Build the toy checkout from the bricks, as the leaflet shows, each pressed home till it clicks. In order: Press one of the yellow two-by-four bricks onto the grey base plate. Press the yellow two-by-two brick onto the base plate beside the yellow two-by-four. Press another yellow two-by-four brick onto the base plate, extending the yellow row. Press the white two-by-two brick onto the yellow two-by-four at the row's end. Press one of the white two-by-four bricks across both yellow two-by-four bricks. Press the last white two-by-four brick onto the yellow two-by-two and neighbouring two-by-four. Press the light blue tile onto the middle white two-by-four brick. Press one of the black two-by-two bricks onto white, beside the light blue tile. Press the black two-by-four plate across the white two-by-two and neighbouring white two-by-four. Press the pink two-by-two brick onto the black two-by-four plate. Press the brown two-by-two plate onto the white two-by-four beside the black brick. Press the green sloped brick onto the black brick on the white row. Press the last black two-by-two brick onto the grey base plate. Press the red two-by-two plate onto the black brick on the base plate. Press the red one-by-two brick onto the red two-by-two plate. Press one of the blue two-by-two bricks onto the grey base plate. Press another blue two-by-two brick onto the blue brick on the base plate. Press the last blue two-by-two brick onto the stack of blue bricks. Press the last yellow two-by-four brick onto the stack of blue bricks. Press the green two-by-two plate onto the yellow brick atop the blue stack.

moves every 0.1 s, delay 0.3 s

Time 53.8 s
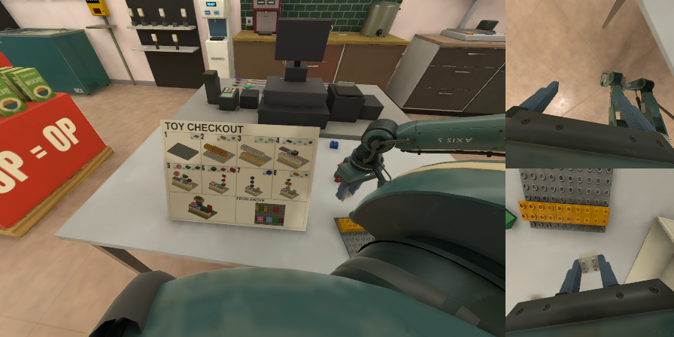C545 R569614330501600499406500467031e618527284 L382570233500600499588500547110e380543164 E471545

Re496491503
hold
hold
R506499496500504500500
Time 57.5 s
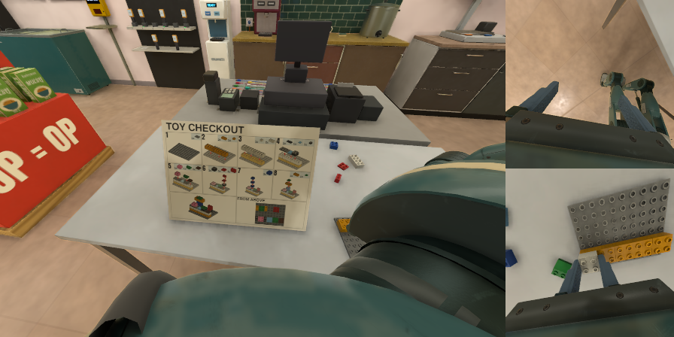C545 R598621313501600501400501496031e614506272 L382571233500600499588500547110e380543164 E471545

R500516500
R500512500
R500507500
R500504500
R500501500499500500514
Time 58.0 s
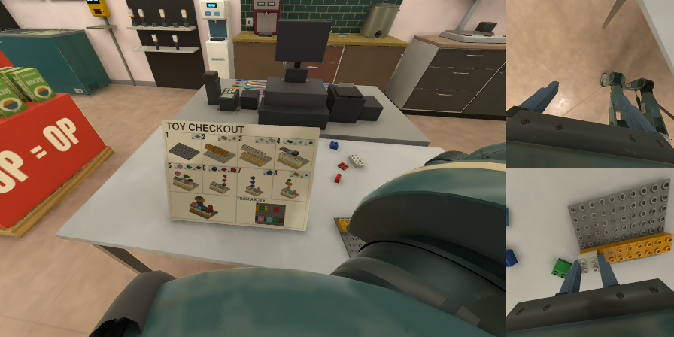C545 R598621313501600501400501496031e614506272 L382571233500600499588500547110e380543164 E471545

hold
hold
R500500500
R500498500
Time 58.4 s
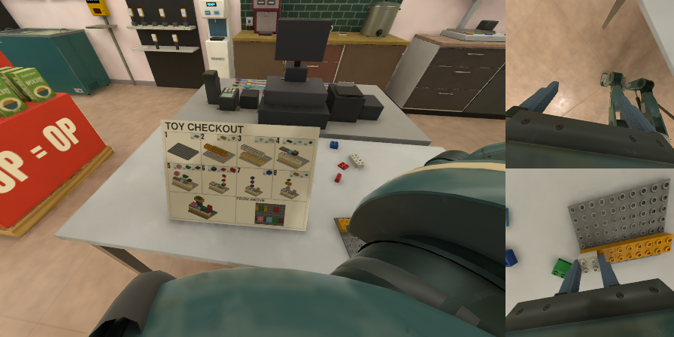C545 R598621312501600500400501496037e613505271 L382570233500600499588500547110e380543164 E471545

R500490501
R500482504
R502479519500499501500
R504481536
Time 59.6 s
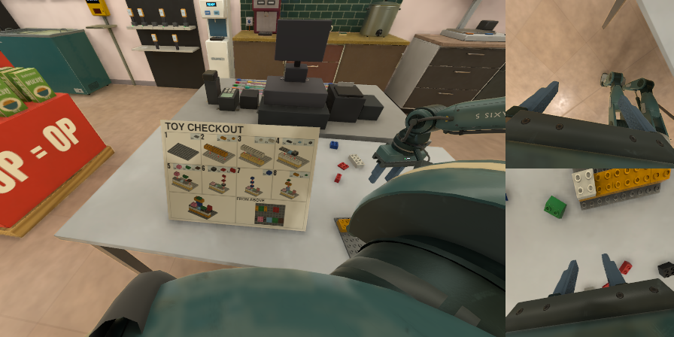C545 R601611345500600499400500493045e615515282 L382570233500600499588500547110e380543164 E471545

R506502553501499499500
R506504549501499499500
R505508541
R503512532500498500500
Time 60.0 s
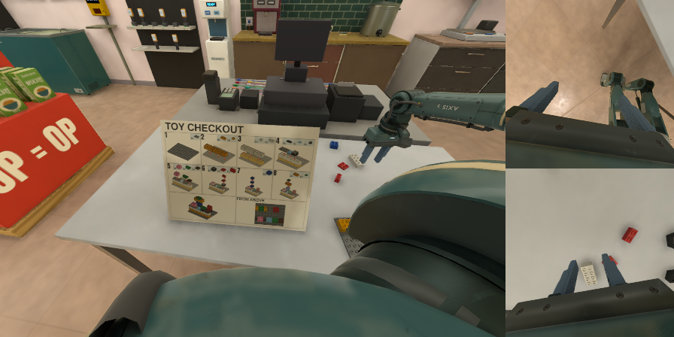C545 R604611368500600499400500491045e614533296 L382570233500600499588500547110e380543164 E471545

R502514519
R501513508
hold
R501502500
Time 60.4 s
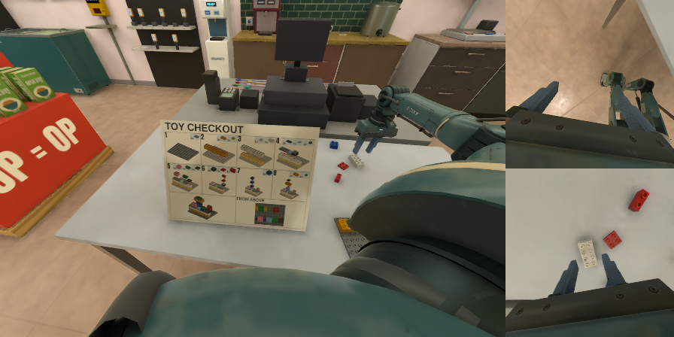C545 R606614384499600499401499489045e605553309 L382570233500600499588500547110e380543164 E471545

hold
hold
R501507500
R503514499
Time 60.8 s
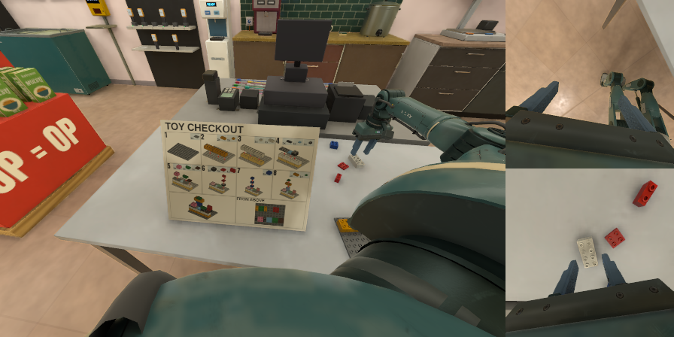C545 R606617385500600499401500488045e603556311 L382570233500600499588500547110e380543164 E471545

R503520498
R502521498
R500518499
R500512500
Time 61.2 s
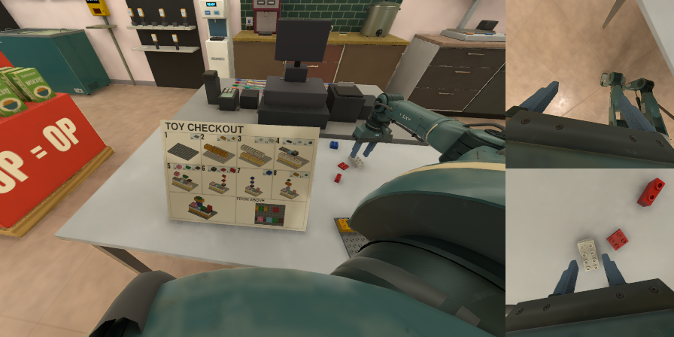C545 R607621385500600499401500488045e603556311 L382570233500600499588500547110e380543164 E471545

hold
hold
R500500500
R500500500500500499460
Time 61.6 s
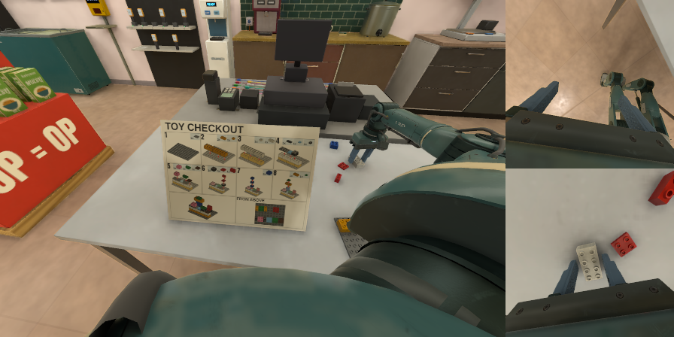C545 R607627384500600499401500488045e602559311 L382570233500600499588500547110e380543164 E471545

R500500500500500500460
R500500500500500500460
R500500500500500500465
hold
hold
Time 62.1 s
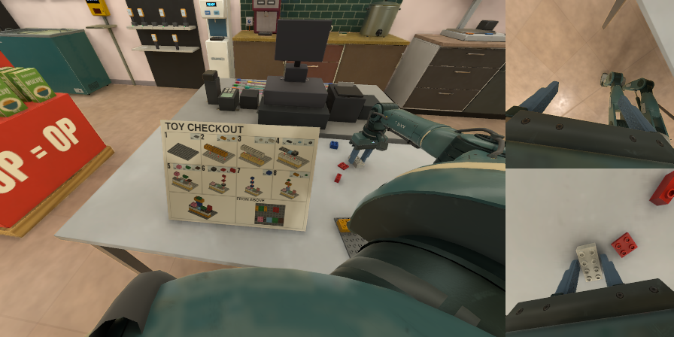C545 R607627384500600499401500488035e602559311 L382570233500600499588500547110e380543164 E471545

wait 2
R500491500
R500481500500499500500
R499472497500497500500
R497470493500493500500
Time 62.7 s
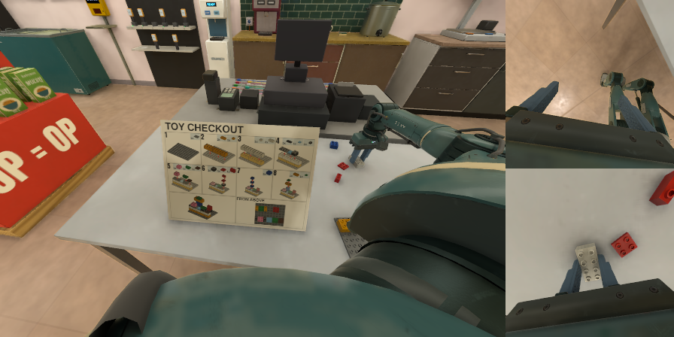C545 R607627384500600499401500488031e602559311 L382571233500600499588500547110e380543164 E471545

R495475484500488500500
R492483474500484500500
R489490469500482500500
R488493467500482501500
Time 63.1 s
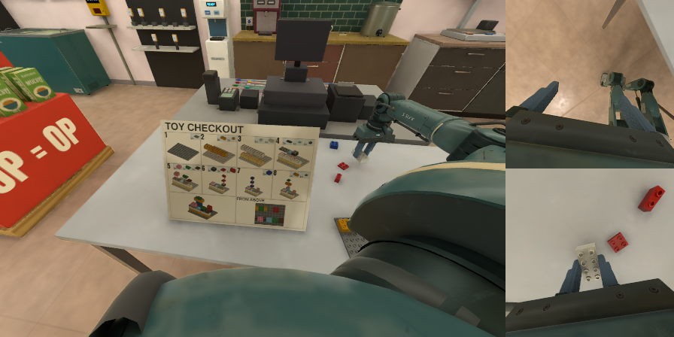C545 R607617383501600500401501483031e605554309 L382571233500600499588500547110e380543164 E471545

R488495467500482501500e510464479
R489495467500482501500
R489496467500481501500
R489497466499481500500
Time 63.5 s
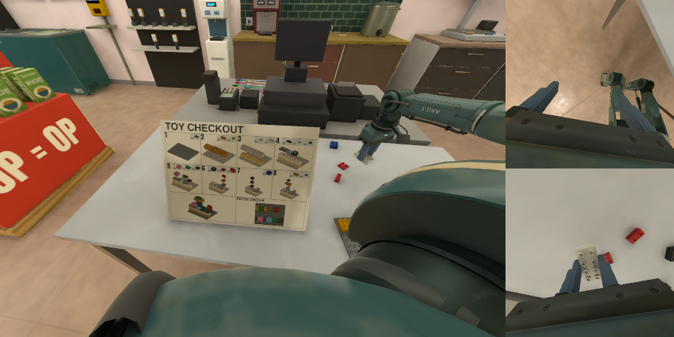C545 R602612371501600500408501460031e613538299 L382571233500600499588500547110e380543164 E471545

R488497466499482500500
R489497467500482500500
R489497467500482500500
R489497467500482500500
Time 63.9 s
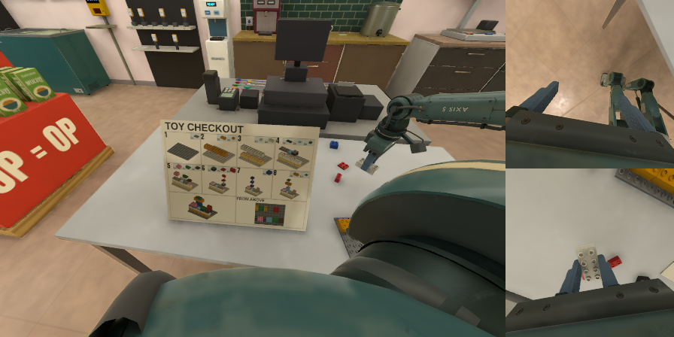C545 R597610356501600500422500437031e615525291 L382570233500600499588500547110e380543164 E471545

R489497467500482500500
R489497467500481500500
R489498467499481500500
R489499467499482500500
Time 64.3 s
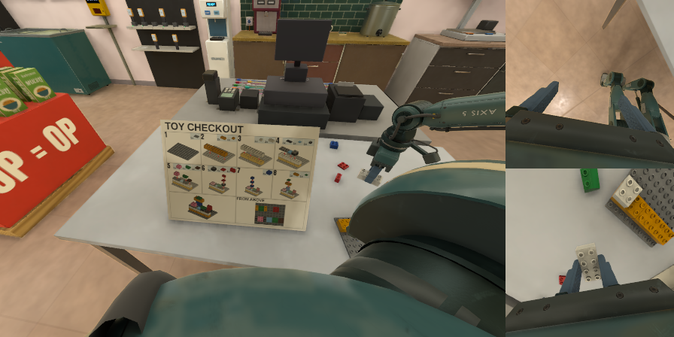C545 R592609342501600500442500419031e615515283 L382570233500600499588500547110e380543164 E471545

R490500467499482500500
R490502466500482500500
R492507467500482500500
R494512470499482500500
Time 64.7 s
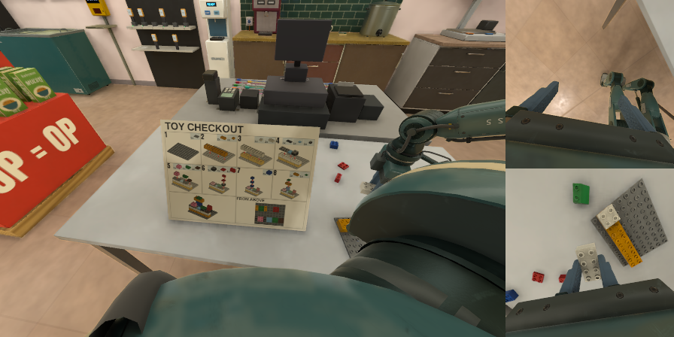C545 R588608328501600499465500406031e614508275 L382570233500600499588500547110e380543164 E471545

R498518479499484500500
R502521488500487500500
R504519495500492500500
R504513499
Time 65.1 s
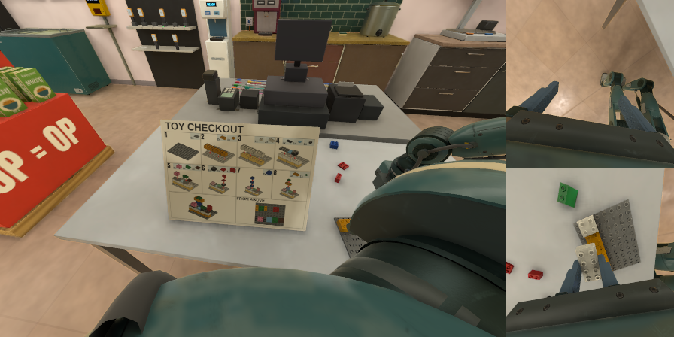C545 R584611315501600499491499400031e612504270 L382570233500600499588500547110e380543164 E471545

R502507500
hold
hold
hold
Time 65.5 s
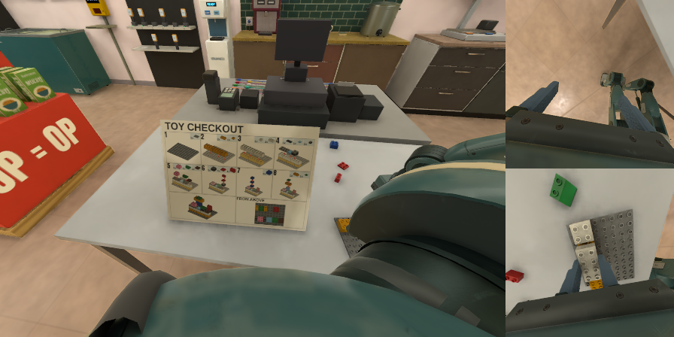C545 R585618312500600499504499400031e613506273 L382570233500600499588500547110e380543164 E471545

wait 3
R502500501
R504500502
hold
R501500500
hold
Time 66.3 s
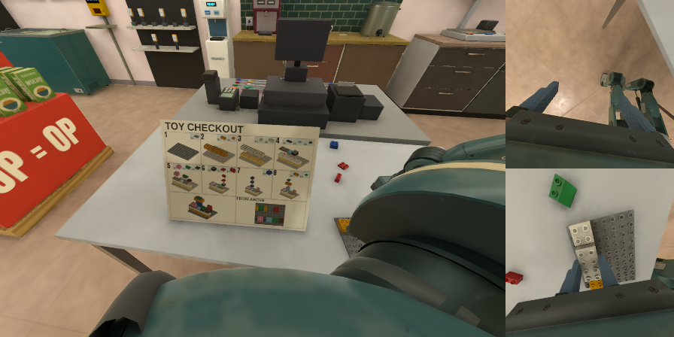C545 R585619312501600499504499400031e613506273 L382570233500600499588500547110e380543164 E471545

hold
R500503499e502504499
R500506498
R500510499
R500513500
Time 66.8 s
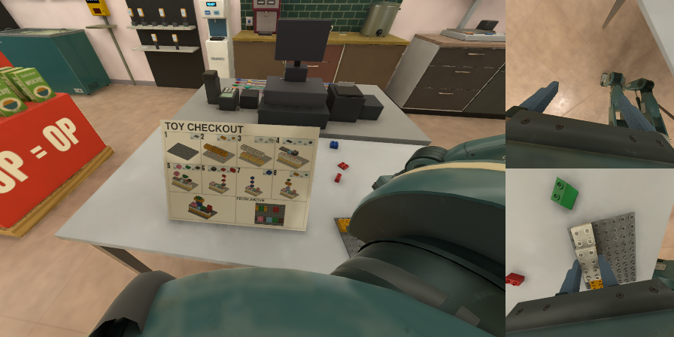C545 R586619312501600499504499400031e613506273 L382570233500600499588500547110e380543164 E471545

R500517500
R500519500
R500520500
R501502502
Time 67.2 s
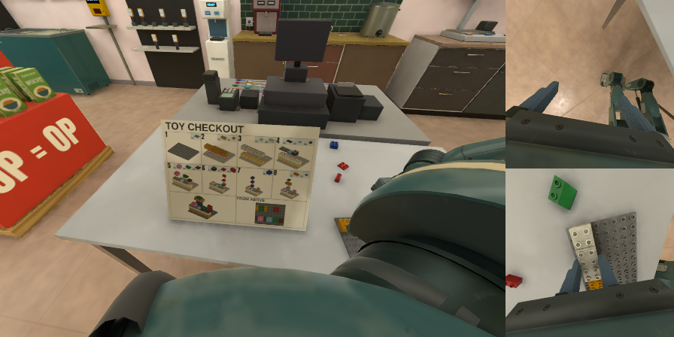C545 R587621312501600500504500400031e614508274 L382570233500600499588500547110e380543164 E471545

hold
hold
hold
hold
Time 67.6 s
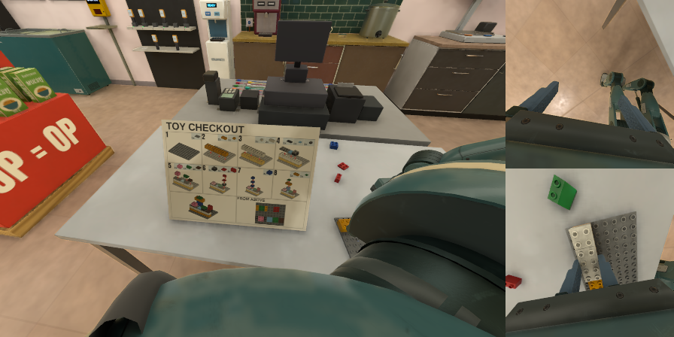C545 R586621312501600499504499400031e614508274 L382571233500600499588500547110e380543164 E471545

hold
R500502500500500500514
R500501500
R500493500
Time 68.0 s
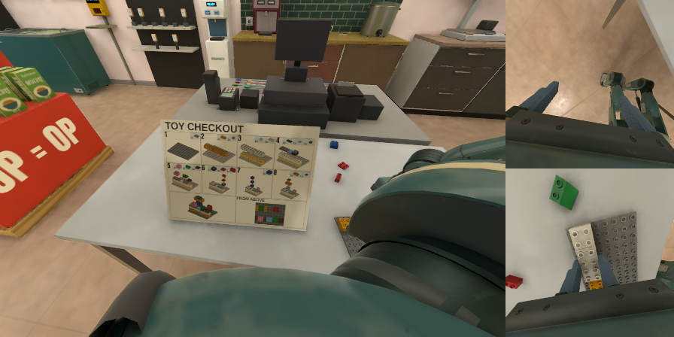C545 R586621312501600500504500400031e614508274 L382570233500600499588500547110e380543164 E471545

R500482502
R496474514500502500500
R490473528500503500500
R485477541500504501500
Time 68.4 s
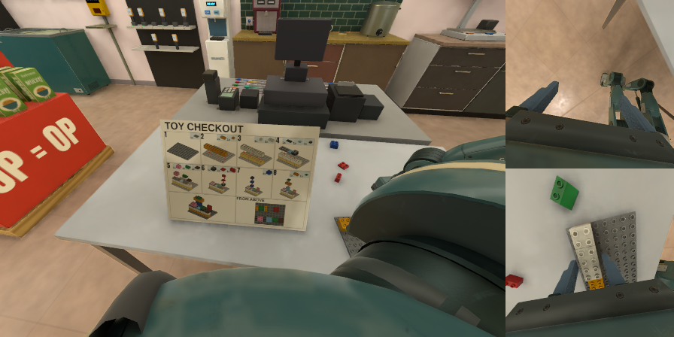C545 R586619312501600499504499400045e613507273 L382570233500600499588500547110e380543164 E471545

R483484547500504501500
R479490548500504500500
R475495547500505500500
R470499544500505500500
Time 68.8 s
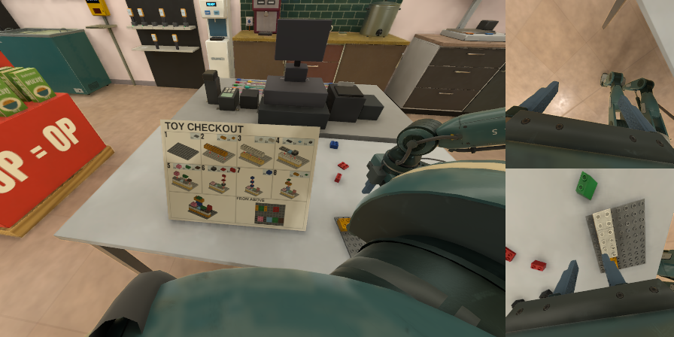C545 R582609325500600500500500400045e613507274 L382570233500600499588500547110e380543164 E471545

R467501542500504500500
R464504539500504500500
R462507537500504501500
R460509534500504501500e476569537
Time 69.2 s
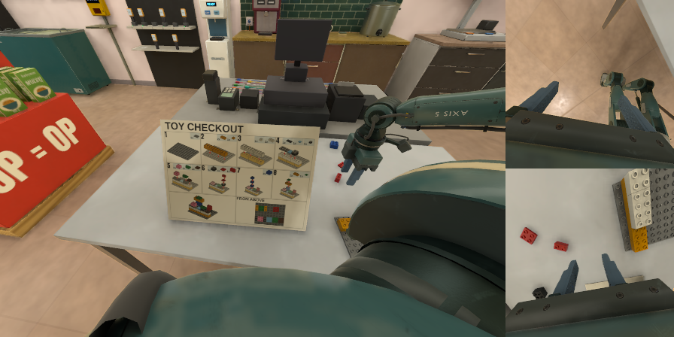C545 R571607345501600499493499400045e614521289 L382570233500600499588500547110e380543164 E471545

R458509533500504500500e467562536
R457509533500504499500
R457510532500504500500
R461509529501503500500
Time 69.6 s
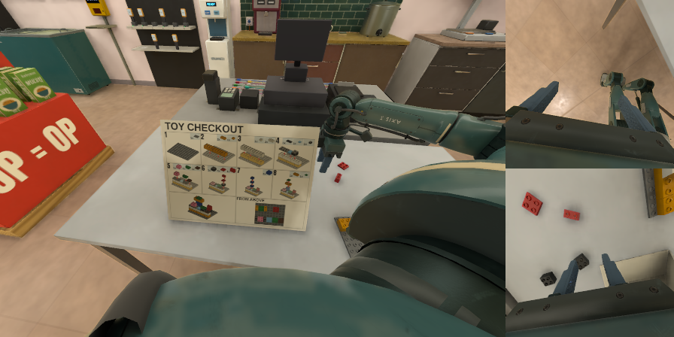C545 R556610360500600498487498401045e609549305 L382570233500600499588500547110e380543164 E471545

R466508526501503500500
R475506520501504500500
R483504513500504500500
R492502507
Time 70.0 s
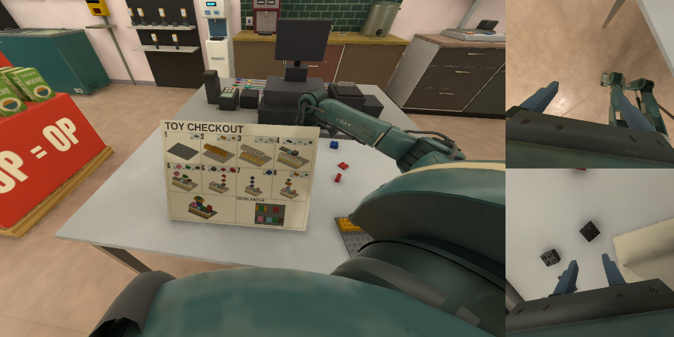C545 R539613373500600499482499402045e591566319 L382570233500600499588500547110e380543164 E471545

R497501502
hold
hold
hold
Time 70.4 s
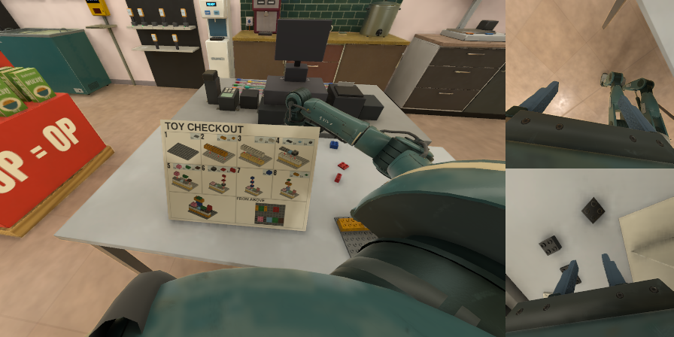C545 R533615379500600498477498403045e582569324 L382570233500600499588500547110e380543164 E471545

Re503492501
R499499501e505484503
R500499501501500500500e507479504
Re507479503
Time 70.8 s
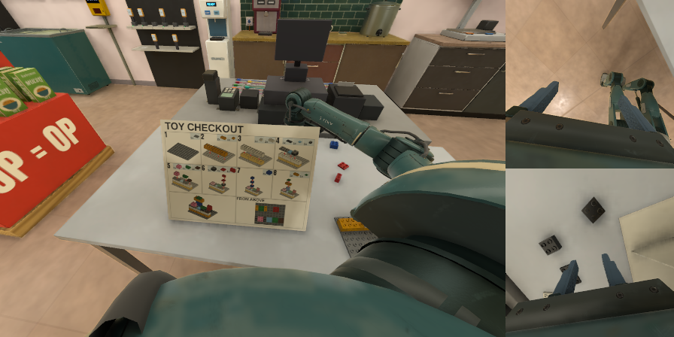C545 R533615378500600499478499403045e582569324 L382570233500600499588500547110e380543164 E471545

Re505480503
Re503480504
R500499500e502480504
Re501483503
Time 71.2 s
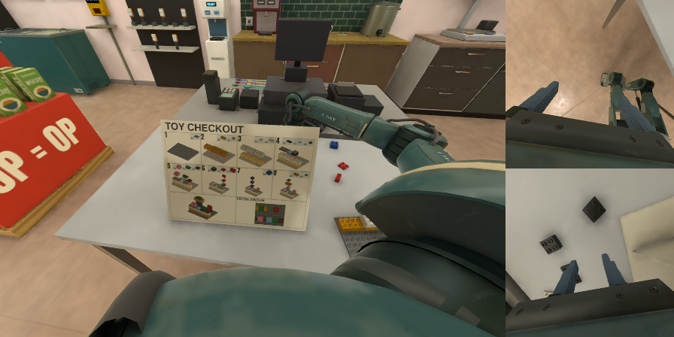C545 R533615379500600499478499403045e584562325 L382571233500600499588500547110e380543164 E471545

Re500483503
R500500501e500481503
Re499482503
Re499483502
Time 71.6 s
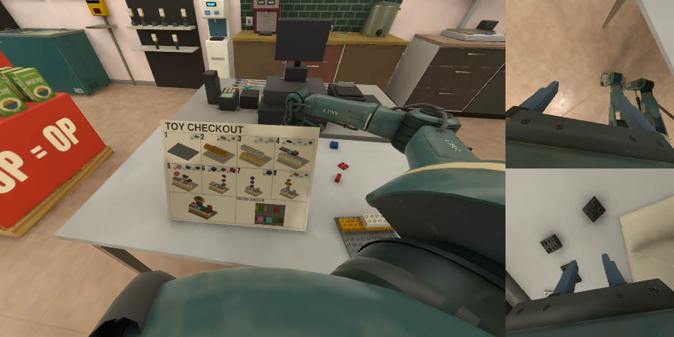C545 R533615378500600499478499403045e585554326 L382570233500600499588500547110e380543164 E471545

Re499481502
R500500500e497483503
Re496483502 Le499498499
Re494482503
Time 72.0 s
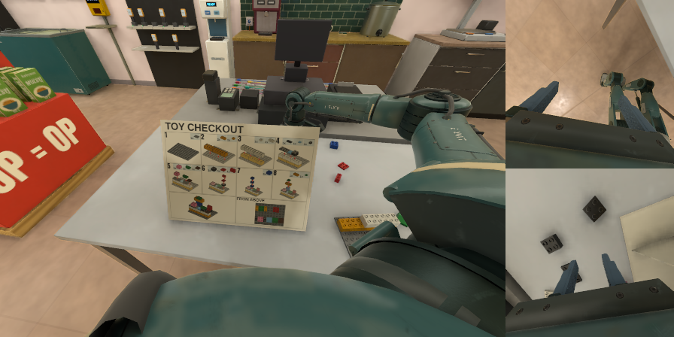C545 R533615378500600499477499403045e585547328 L382570233500600499588500547110e380543164 E471545

Re496481501
Re494482502
Re492480502
R500500501e490479502
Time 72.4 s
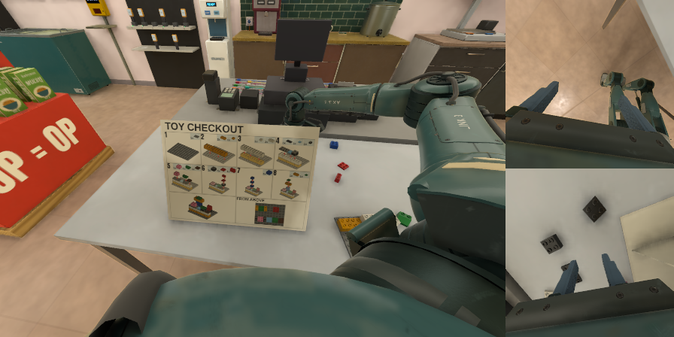C545 R533615378500600499477499403045e584539328 L382570233500600499588500547110e380543164 E471545

R500499501501500499500e494484500
Re497493500
R500500500500500500500
hold
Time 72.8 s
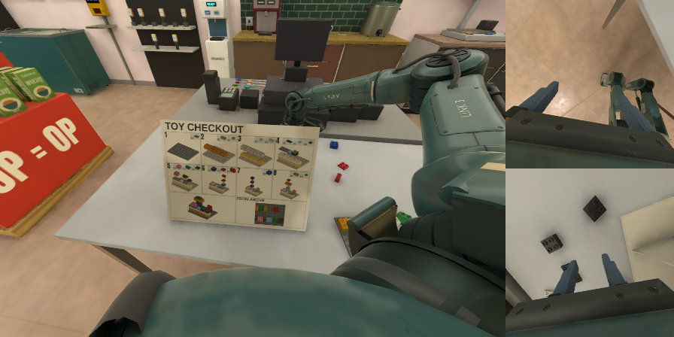C545 R533615379500600499477499403045e580531329 L382570233500600499588500547110e380543164 E471545

R500500500
hold
B503502502
B511508507
B521516514
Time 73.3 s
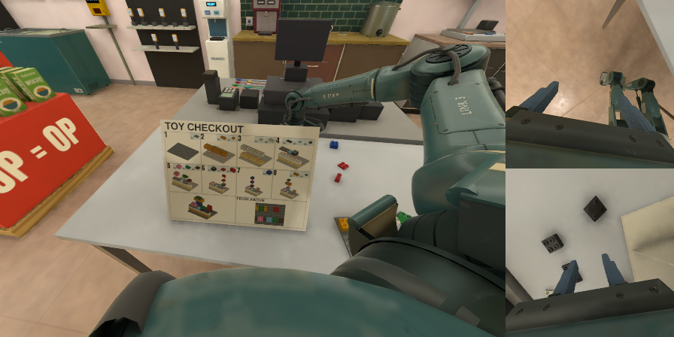C545 R533615379500600499477499403045e580529329 L382570233500600499588500547110e380543164 E471545

B530523520
B537529525
B542533528
B545535530
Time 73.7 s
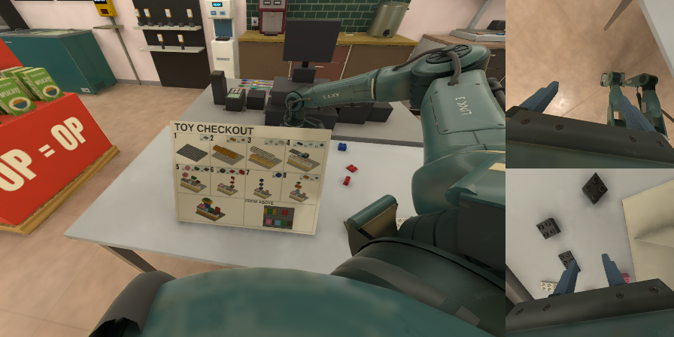C545 R533615379500600499477499403045e582529328 L382570233500600499588501547110e381543164 E471545

B546535531
B544534530
B540531527
B534526522
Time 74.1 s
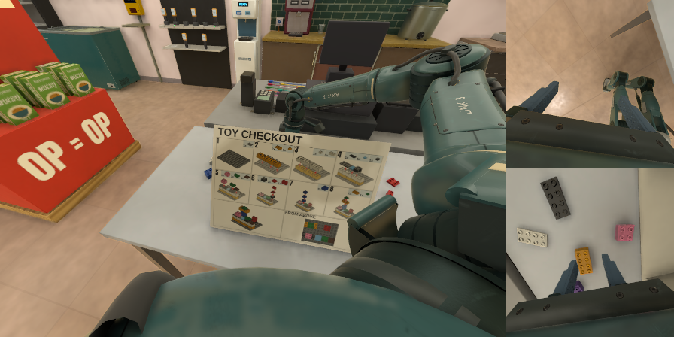C545 R533615378500600499477499403045e584529327 L382570233500600499588500547110e382543164 E471545

B526520517
B516513511
B506505505
hold
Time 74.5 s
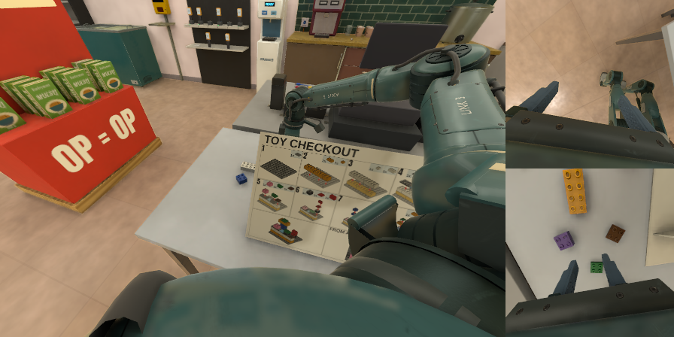C545 R533615378500600499477499403045e582529328 L382570233500600499588500547110e381543164 E471545

hold
hold
hold
hold
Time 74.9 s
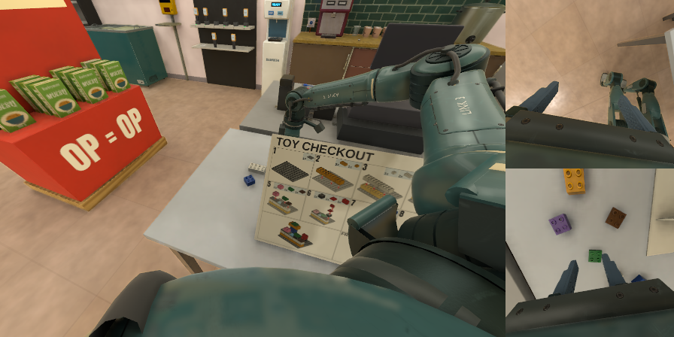C545 R533615379500600499477499403045e579529330 L382570233500600499588500547110e379543164 E471545

hold
R492499498500501500500e497502502
R482498495500503500500e494505504
R469496492500503500500e488508507
R459495490500503500500e481505509
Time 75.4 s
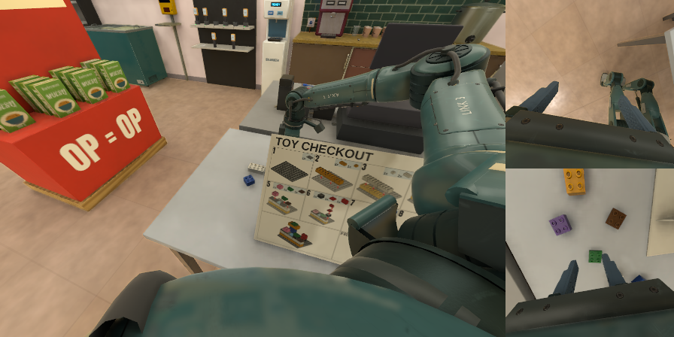C545 R533615378500600499477499403045e580529329 L382570233500600499588500547110e380543164 E471545

R453496489500503500500
R453498488500503500500
R461503490500503500500
R470508493500503500500
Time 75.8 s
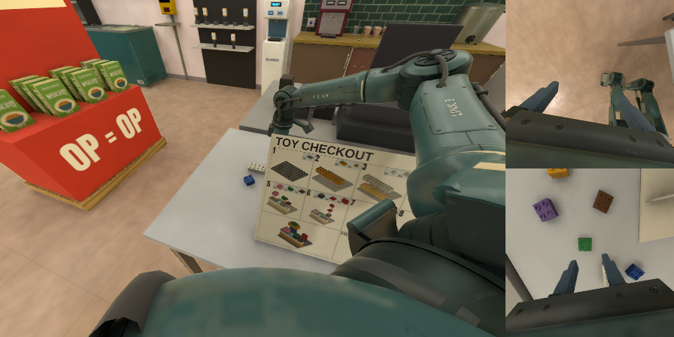C545 R521613376500600499473499404045e575531332 L382570233500600499588500547110e380543164 E471545

R484512496
R494511499500501501500
R500507500
hold
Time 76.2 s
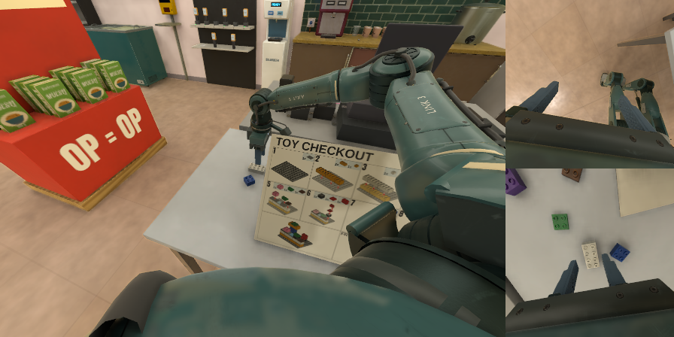C545 R505614372501600499469500405045e563531336 L382570233500600499588500547110e380543164 E471545

hold
R499507502500501500500
R499514505
R499520505500501499500
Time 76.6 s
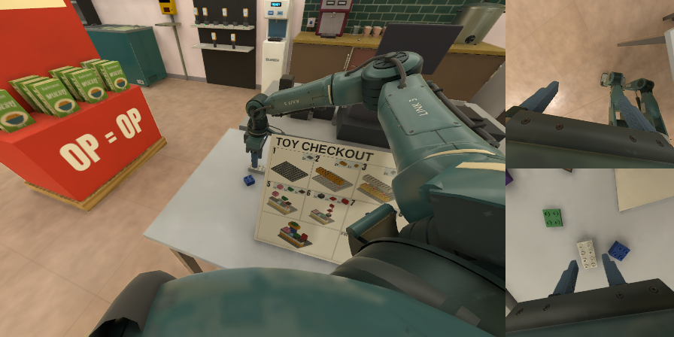C545 R503617372500600499468499405045e562533336 L382570233500600499588500547110e380543164 E471545

R499521503500501499500
R500518501500501500500
R500512500
hold
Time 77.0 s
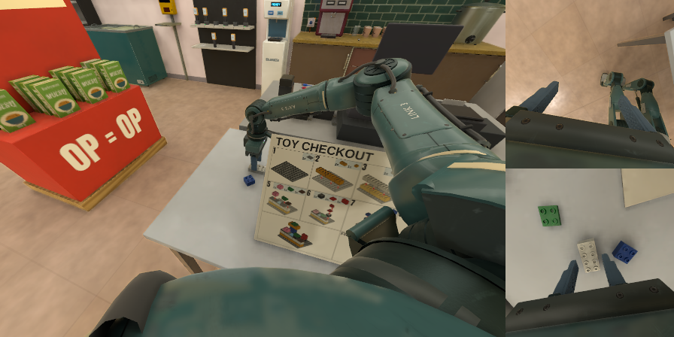C545 R503623373501600499467499406045e560536337 L382570233500600499588500547110e380543164 E471545

hold
R500500500
R500500500500500500460
R500500500500500500460
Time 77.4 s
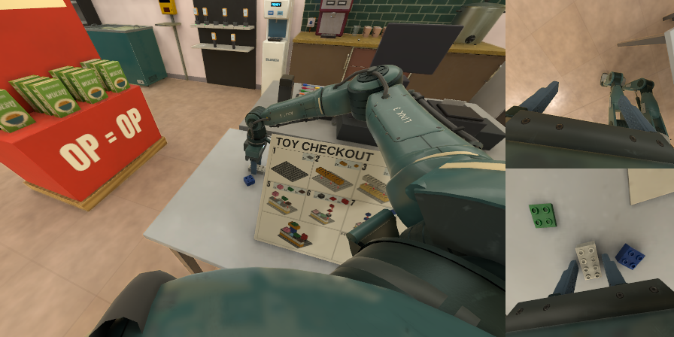C545 R503628373500600499466499406045e558538337 L382570233500600499588500547110e380543164 E471545

R500500500500500500462
hold
hold
hold
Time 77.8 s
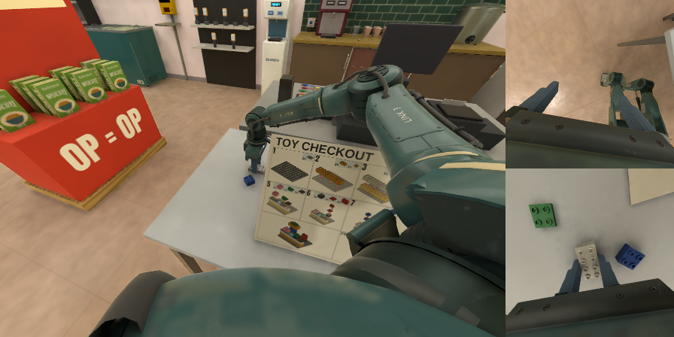C545 R503628373500600499466499406031e558538337 L382570233500600499588500547110e380543164 E471545

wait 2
R500492500
R501483500e502488499
R505471500500498500500
R512465500500496500500
R527468500500492500500
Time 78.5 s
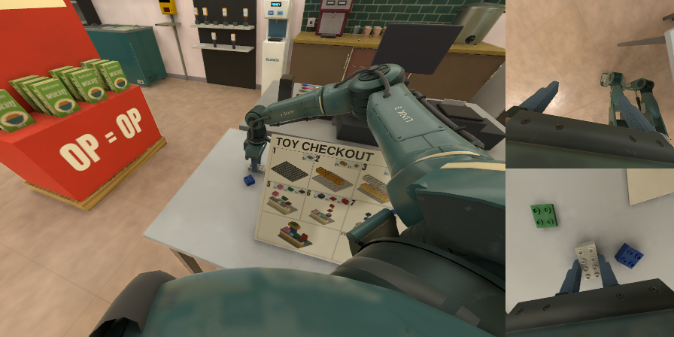C545 R503626373500600499466499406031e559538337 L382570233500600499588500547110e380543164 E471545

R541476500500489499500
R548483500500488499500
R548486500499488500500
R544489500499488500500
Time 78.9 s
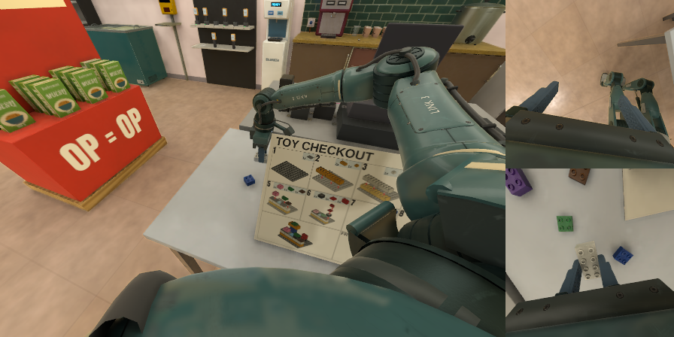C545 R511613373500600500474500403031e566531335 L382570233500600499588500547110e380543164 E471545

R538491500500488499500e530509485
R528493501500488499500e522508488
R519496500500489500500e513502492
R509498501500493500500e506500496
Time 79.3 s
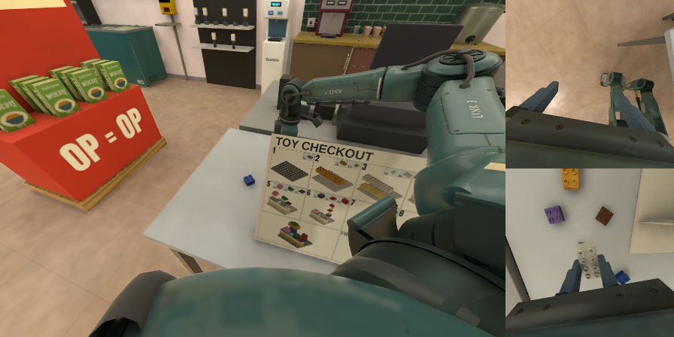C545 R529607373500600499492499400031e583530328 L382570233500600499588500547110e380543164 E471545

hold
hold
hold
B499499499
